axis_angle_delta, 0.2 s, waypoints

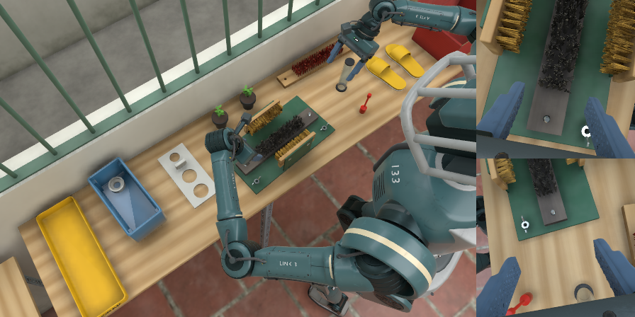R 413 -293 192, 14 48 -86, 96 -28 0, 78. L 497 67 105, -10 -49 -87, -98 21 0, 64. Base. Camera 164 495 1166, 29 -32 -90, -79 -61 -4

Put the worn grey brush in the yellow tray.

right position: 1.2 -3.4 0.0; rotation: 0.02 0.04 -1.00 0.5; gripper: 8.2
left position: -0.6 -2.6 -2.4; rotation: -0.08 -0.18 -0.98 0.4
base: 0.0 0.0 0.0
